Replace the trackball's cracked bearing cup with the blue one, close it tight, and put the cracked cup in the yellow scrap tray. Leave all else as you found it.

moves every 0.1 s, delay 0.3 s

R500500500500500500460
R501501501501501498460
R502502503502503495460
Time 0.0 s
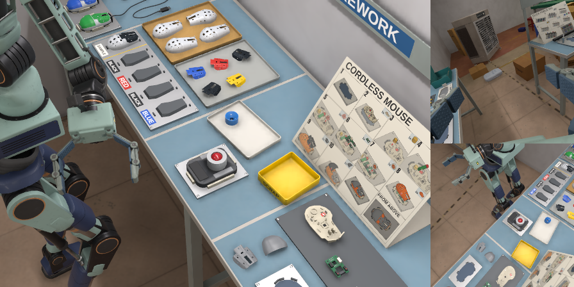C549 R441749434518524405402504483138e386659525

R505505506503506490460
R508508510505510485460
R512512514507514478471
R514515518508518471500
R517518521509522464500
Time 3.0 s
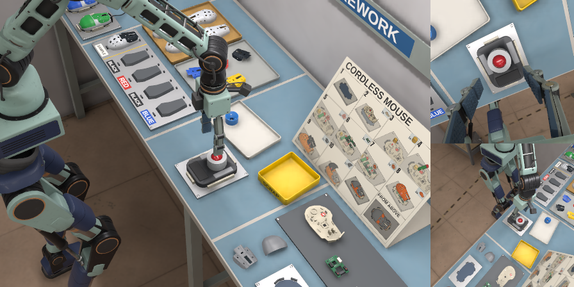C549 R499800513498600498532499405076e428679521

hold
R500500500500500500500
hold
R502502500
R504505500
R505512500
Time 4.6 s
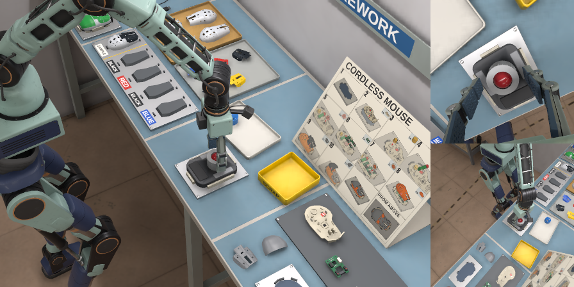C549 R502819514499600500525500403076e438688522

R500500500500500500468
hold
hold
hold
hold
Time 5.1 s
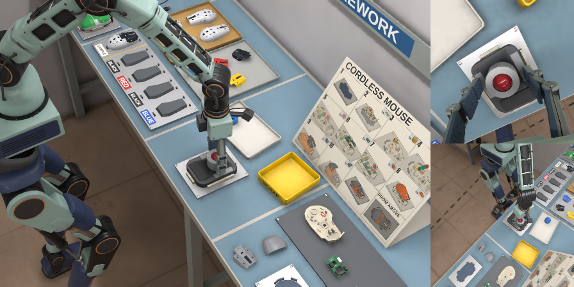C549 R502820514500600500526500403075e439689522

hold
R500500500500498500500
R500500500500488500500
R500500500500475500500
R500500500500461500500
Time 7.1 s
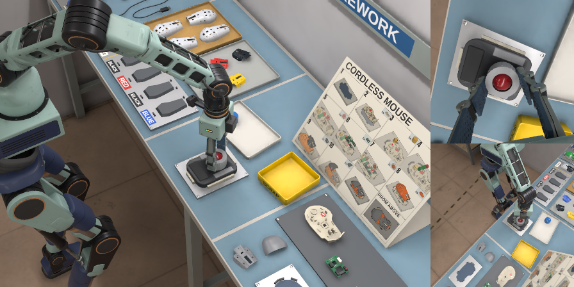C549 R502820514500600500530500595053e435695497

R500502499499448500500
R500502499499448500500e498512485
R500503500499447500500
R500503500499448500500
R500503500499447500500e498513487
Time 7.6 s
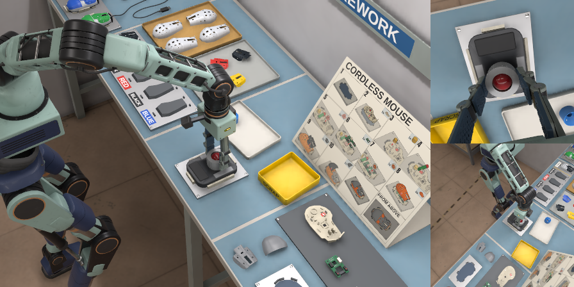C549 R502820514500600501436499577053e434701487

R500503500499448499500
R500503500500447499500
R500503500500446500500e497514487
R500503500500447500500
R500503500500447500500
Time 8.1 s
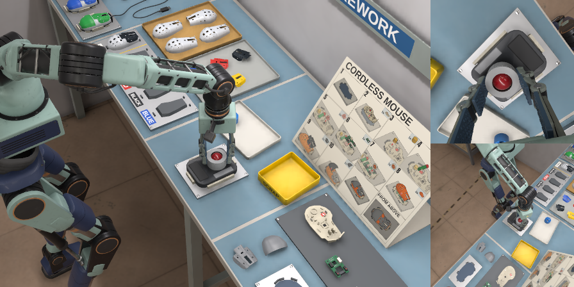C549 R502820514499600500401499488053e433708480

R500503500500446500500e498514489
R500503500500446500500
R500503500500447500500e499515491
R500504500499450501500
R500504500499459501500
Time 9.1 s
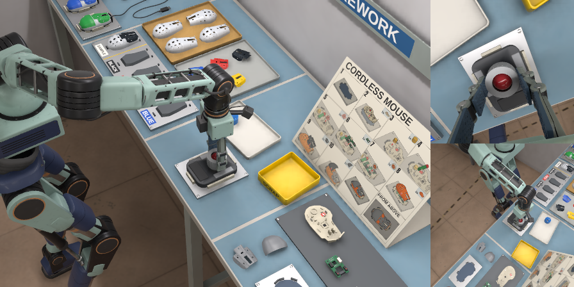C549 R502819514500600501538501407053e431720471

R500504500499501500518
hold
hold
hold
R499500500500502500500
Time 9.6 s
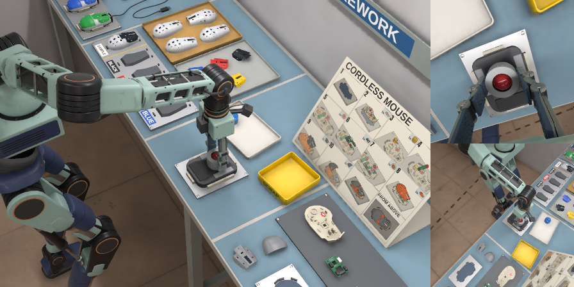C549 R502820514500600500542500409056e431721471

R500500500500512500500
R500499500500525500500
R500499501501539500500
R500500501501548500500e501492505
R501499500500552500500
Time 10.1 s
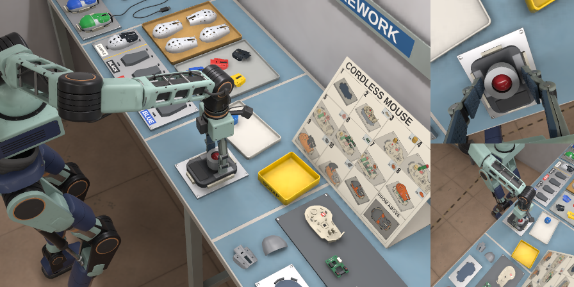C549 R502820514500600500535500406071e432720471

R500500500500553500500
R500500500500553499500e501488508
R500500500500553499500
R500499499501552500500
R500499500501552500500e501488510
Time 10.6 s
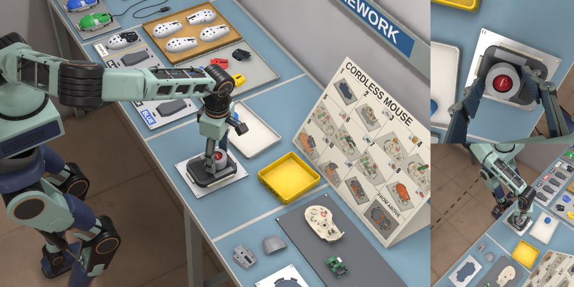C549 R502820514500600500450500414071e433714475

R500500500500552500500
R500500500500553500500e501488511
R500500501500553499500
R499500500500554500500
R500499500501553500500e502489513
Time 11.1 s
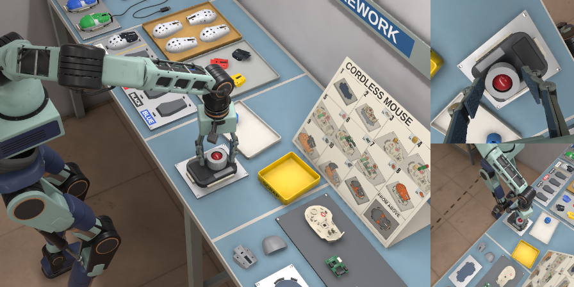C549 R502820514500600500400500497071e433707481

R500499500501553500500
R500500499500554500500
R500500500500554500500e502490515
R500500500500552499500
R500499500500552499500
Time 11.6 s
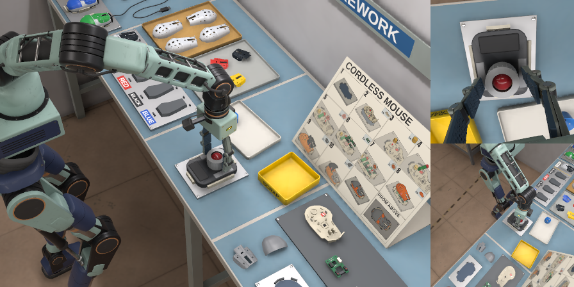C549 R502820514500600500443499582071e434700488

R500499501500553500500e502491516
R500500500501553500500
R500500499501553500500
R500499500500553500500
R500500501500553500500e502493518
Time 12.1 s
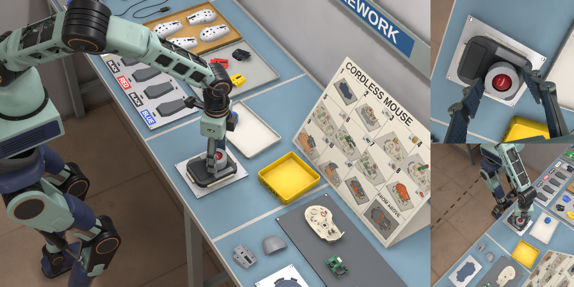C549 R502820514500600500540500592071e435695497

R500500500500553499500
R500500499500553499500
R499500501500553500500e502496517
R500500500500553500500
R500499500501554500500
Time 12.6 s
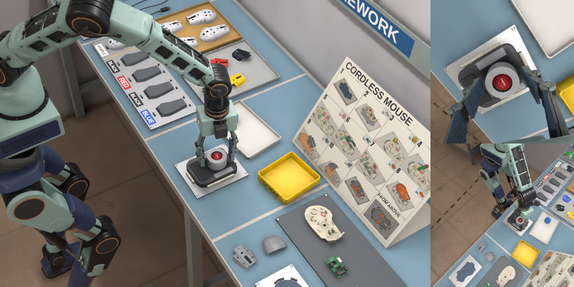C549 R502820514500600500599500515071e437691507

R500499500501553500500
R500500500500550500500e502498516
R500500500500540500500
R500500500500528500500
R500500500500514500500
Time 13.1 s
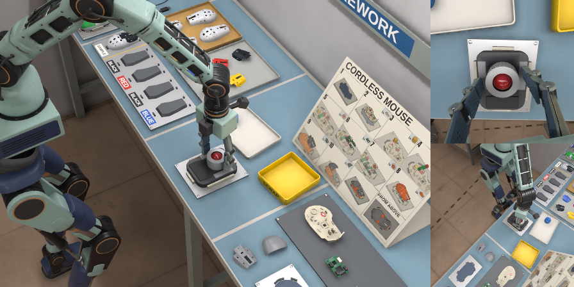C549 R502820514500600501565501424071e438689517

R500500500499504500500
hold
R500500500500499500473
hold
hold
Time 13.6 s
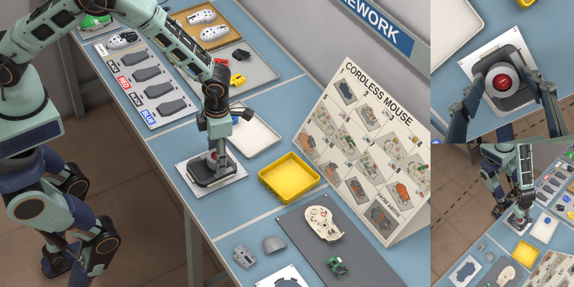C549 R502820514500600500525500403071e439689522

hold
hold
hold
hold
hold
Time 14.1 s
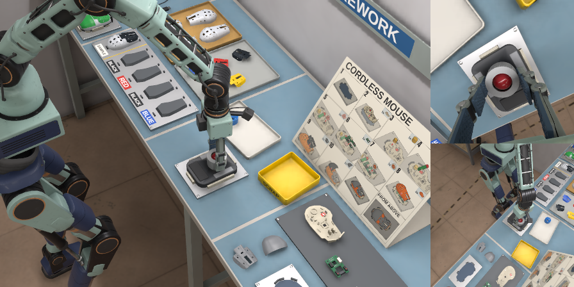C549 R502820514500600500526500403054e439689522

R500500500500489500500
R500500500500476500500
R500500500500464500500
R500500500499454500500e497502482
R500501500499449500500
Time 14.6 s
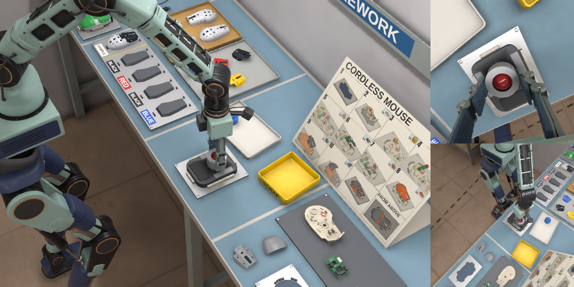C549 R502820514500600500532500405054e438689521

R500501500500447500500
R500501500500448500500
R500501500499448500500
R500501500499448500500e498505481
R500501500500447500500
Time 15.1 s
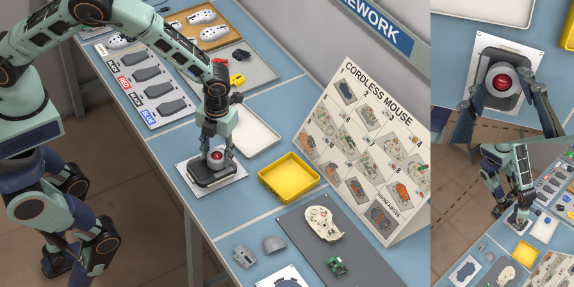C549 R502819514500600500592500462054e437690512

R500501500500448500500
R500501500500449501500
R500501500500449501500e498509480
R500501500500447501500
R500501500499449501500
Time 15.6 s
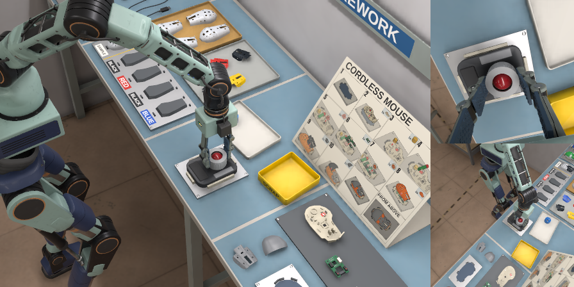C549 R502819514500600500582500557054e436692503

R500501500499447500500e499511483
R500502500499447500500
R500502499499449501500
R500502500499448501500e499513484
R500502500499448500500
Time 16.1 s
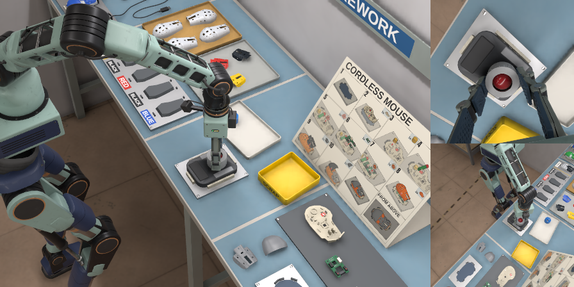C549 R502819514500600500497500600054e434697493

R500502500499447500500
R500502500499448500500e498513486
R500502500500448500500
R500502500500448500500
R500502500500447499500e498512488
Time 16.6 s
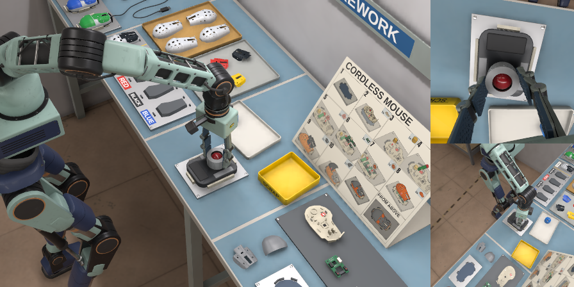C549 R502819514499600500415499552054e434703485

R500502500500448499500
R500502500500449499500e498512489
R500502500500448499500
R500502500500448500500e498514489
R500502500500448500500
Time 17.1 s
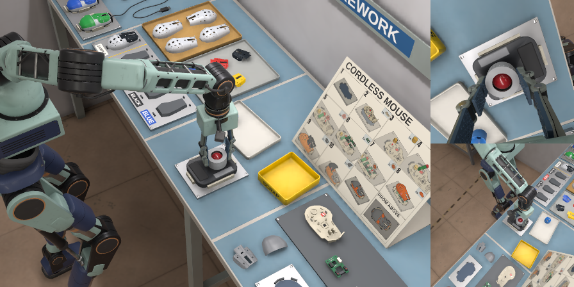C549 R502819514499600500410499457054e433710478

R500502500500448500500
R500503500500449500500e499513492
R500503500500457500500
R500503500500466500500
R500503500499478501500
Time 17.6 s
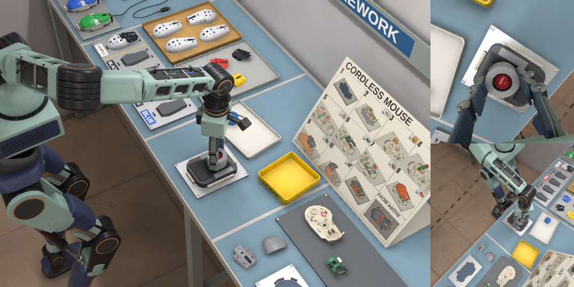C549 R502819514500600500486500401054e432716473

R500502500499488501500e501505499
R500500500500495500500
R500497500
R500495500500500500500
R500495500
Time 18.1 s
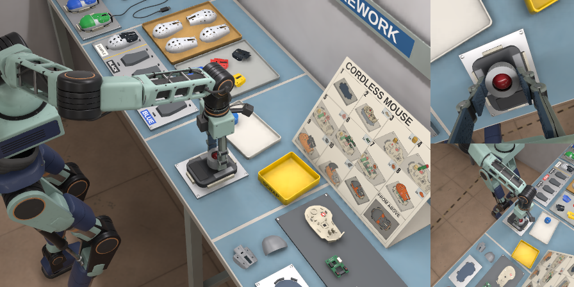C549 R502819514500600500541500409054e432720471

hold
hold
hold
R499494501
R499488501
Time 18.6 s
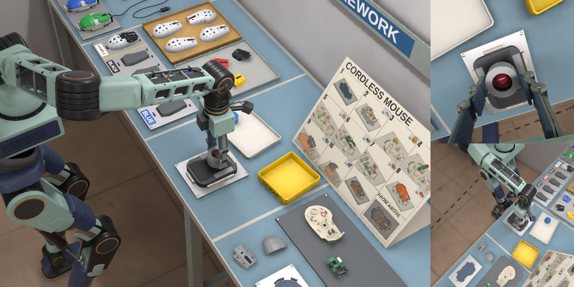C549 R502817514500600500542500409054e431719471

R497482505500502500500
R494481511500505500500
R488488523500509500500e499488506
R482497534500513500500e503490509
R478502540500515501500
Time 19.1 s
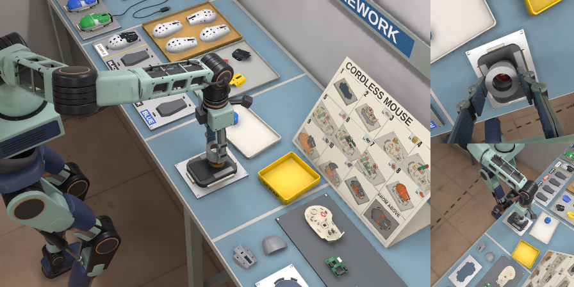C549 R501811516500600500540500408055e430716471

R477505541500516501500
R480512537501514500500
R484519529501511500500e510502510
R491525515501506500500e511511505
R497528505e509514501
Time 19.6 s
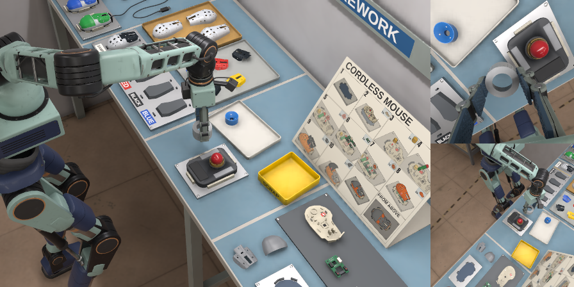C549 R491811535500600499515499401054e432709477

R500524501501501500500e507513500
R500518500e506510501
R501511500e504506501
R500508499e503505501
R500504499
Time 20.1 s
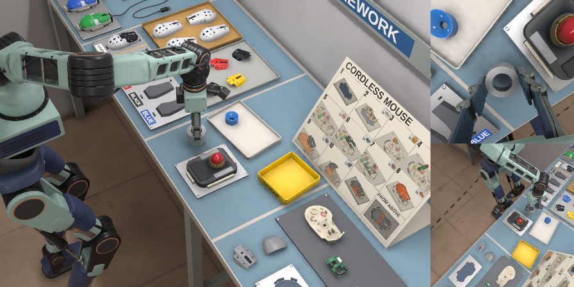C549 R487824541500600500507500400054e437713481

R500501500
hold
hold
R500501500500500500516
hold
hold
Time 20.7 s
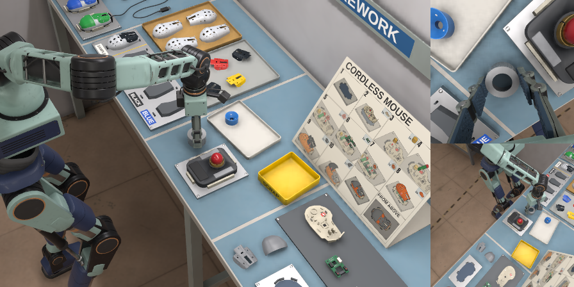C549 R487826541500600500507500400054e438715481

hold
hold
hold
R500497500
R500492500
R500483500
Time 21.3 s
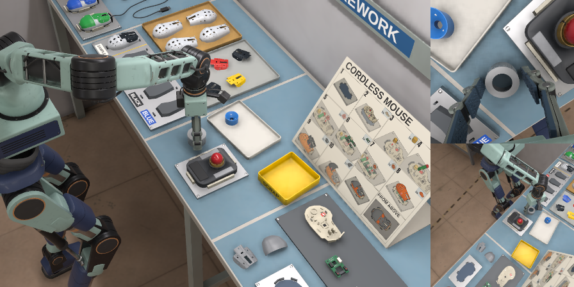C549 R487827541500600500507500400070e438715481

R500473499
R502470495500501497500e486483495
R506474489500502493500
R509482482500504489500
R512490478501505486500
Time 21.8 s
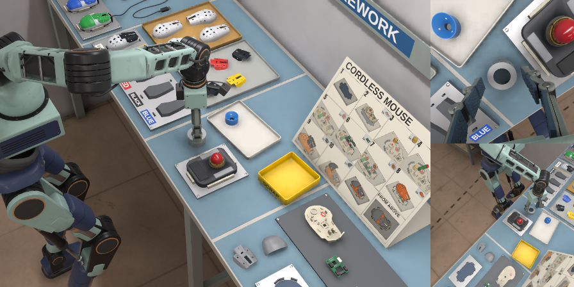C549 R487817540501600500506500400070e436711481

R513494475500506484482e475486487
R514496473500506484500
R514496474499506484500
R513497474499506484500
R511498476499505485500
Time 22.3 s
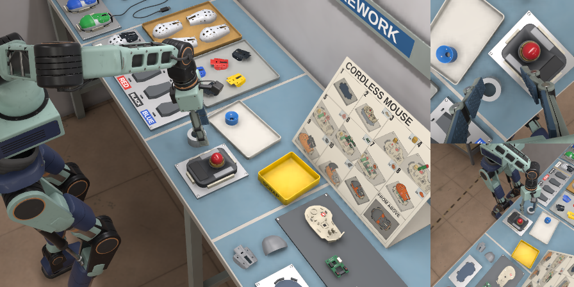C549 R493810529525597499497500400065e423702475

R509500480499504487500e490502491
R507506486499503491500
R506513490499502494500
R504514494499501496500
R501511498
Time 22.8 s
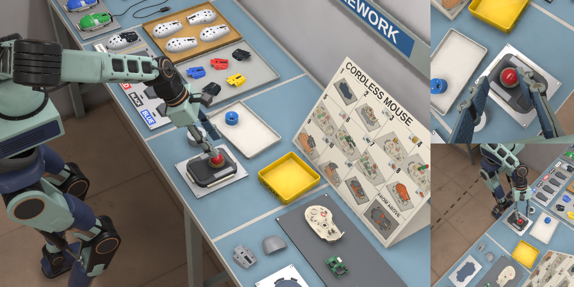C549 R500810517549587494488500401052e414697471

R500507500
R500503500
hold
hold
R500502499
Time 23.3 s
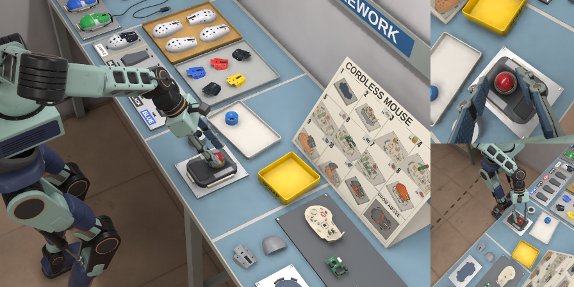C549 R501815515553584493487500401052e416703468

R501504499
R502505499
R501504499
hold
hold
R500500500500501500477
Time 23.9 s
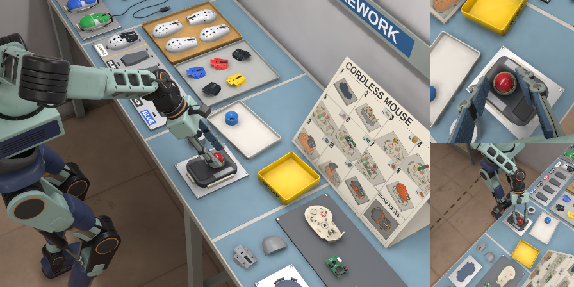C549 R501817514553584493487500401052e417705467

hold
hold
hold
hold
hold
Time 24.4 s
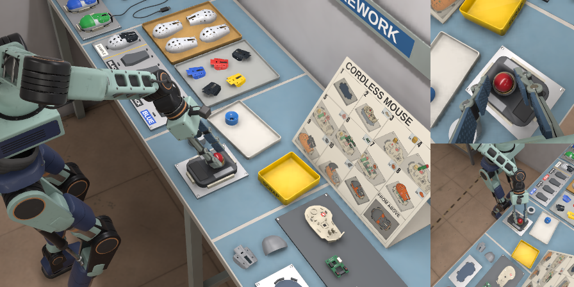C549 R501817514553584493486500401041e417705467

R500499500500500500495
R500495500
R500490501500499500500
R501483505500498500500e493488504
R504479511500496500500e494487506
R506486521500491500500
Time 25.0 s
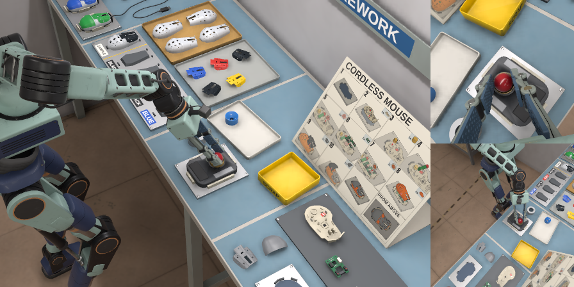C549 R501816514553584492486500401033e417704467

R509495530500487499500
R510500534500486498500
R510501533500487499500
R508501528500489499500e512505505
R506501522500491499500e509506503
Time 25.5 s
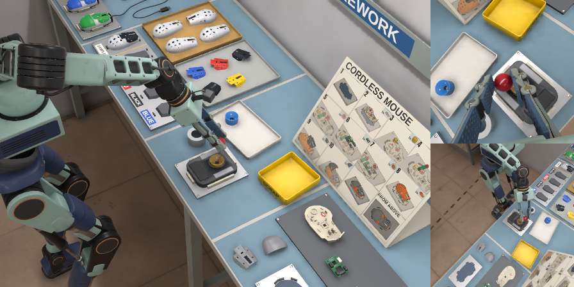C549 R504809523554584499499500400033e417700471

R504500514501494499500e505504501
R503500508501496500500e503502501
R501500504
hold
hold
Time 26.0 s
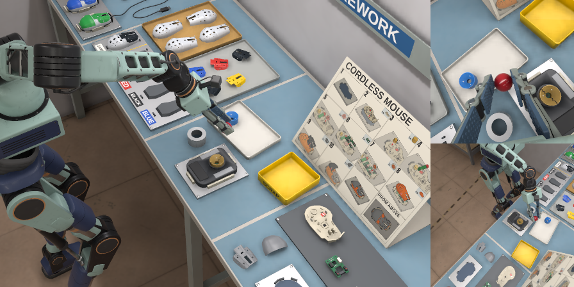C549 R508810536555583510517500402033e423702474

hold
R501500504
R502501511
R504502521
R506503530
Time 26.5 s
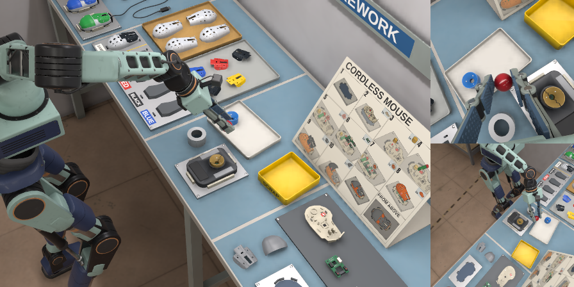C549 R508810537555583511519500402033e423702474

R508503536e524509518
R508504536e525512519
R506509530e522514516
R504515521e518516511
R502519510e513517505
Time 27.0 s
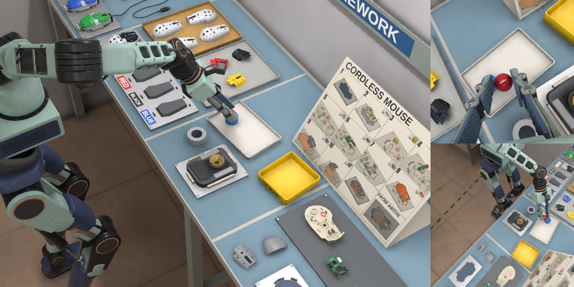C549 R511811552554583511519500402033e432705481

R500520503e509516501
R500515500e505512499
R500509499e503508499
hold
R499502500
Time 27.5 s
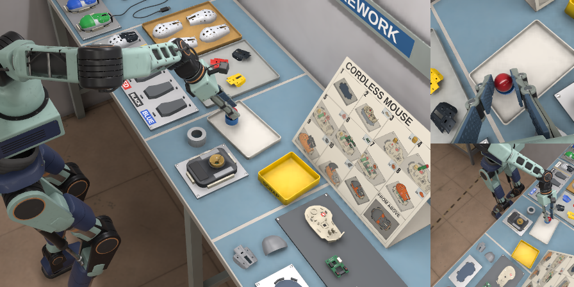C549 R513820560554583511519500402033e441713486

hold
hold
R500502500500500500522
hold
hold
hold
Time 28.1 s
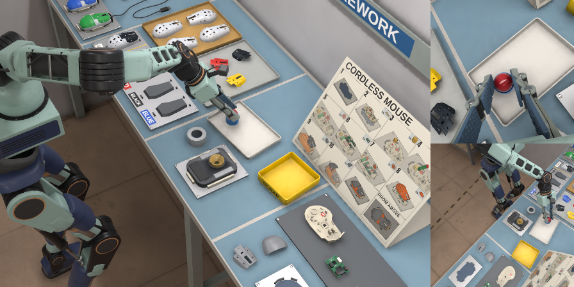C549 R513821560555583511519500402033e442715486

hold
hold
R500497500
R500491500
R499484498
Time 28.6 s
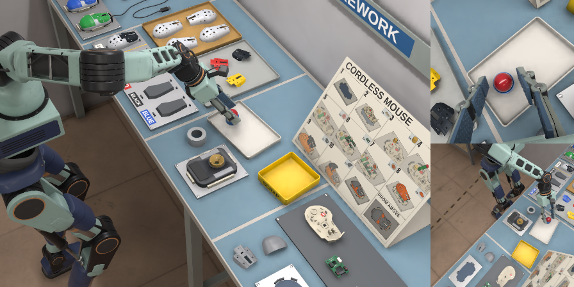C549 R513822560555583511519500402055e442715486

R498478494500501500500
R496479484500503500500e485483493
R493487471500506501500e482488487
R490495459500509501500e479491481
R489498454500510500500e476492479
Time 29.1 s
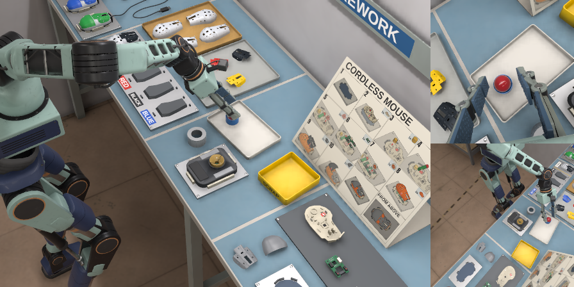C549 R512814558555583510518500402055e439710486

R488499449500510500500e473491479
R487499448500510500500e472491481
R487500450499510501500e474493483
R489500456499510501500
R492504465500508500500
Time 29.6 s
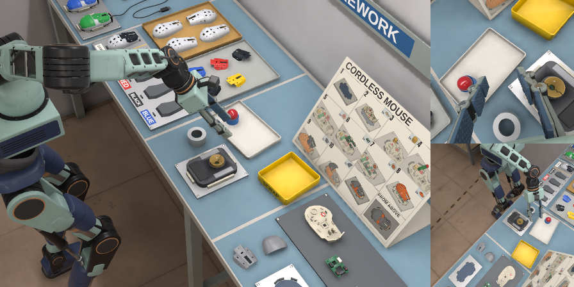C549 R506811534556583501501501400055e426704476

R494511477500505500500
R497514487
R499512495499501500500
R500507499
R500503501
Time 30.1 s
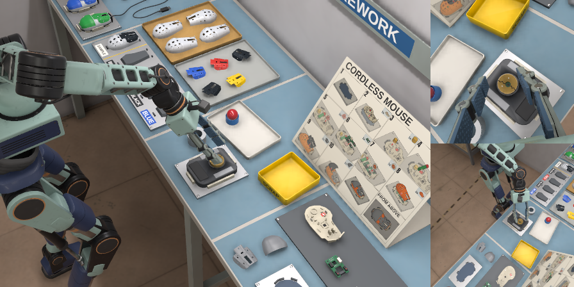C549 R501814515555583493487501401055e416702468

hold
hold
R500503500
R500506500
R500506500e502508496
R499505500
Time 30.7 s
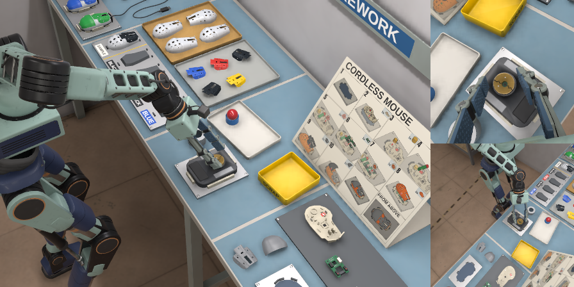C549 R501817514555583492486500401055e417705467

hold
hold
hold
R500500500500500500478
hold
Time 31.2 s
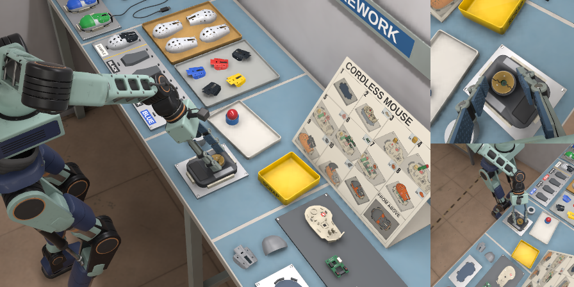C549 R501819514555583492486500401055e418708466

hold
hold
hold
hold
R500497500500500500492
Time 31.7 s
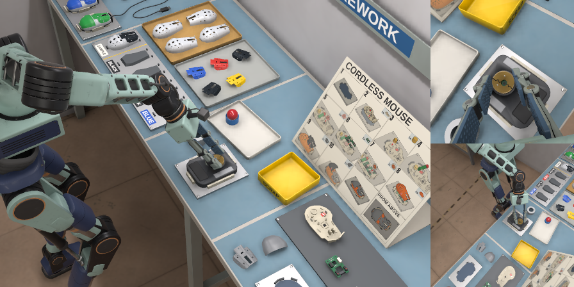C549 R501819514555583492486500401039e418708466

R500492500
R500485500
R500480501
R504479506500499500500e495484508
R511484514500497500500e504491509
R520492525500495500500e516500512
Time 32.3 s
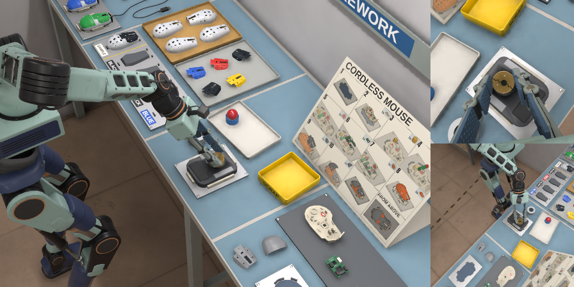C549 R501816514555583492486500401038e416705467

R527499535500493500500e527508515
R530504540500492500500e532513517
R531504540500491500500e531514518
R526505534500492499500e526514516
R519508525501495499500e520514512
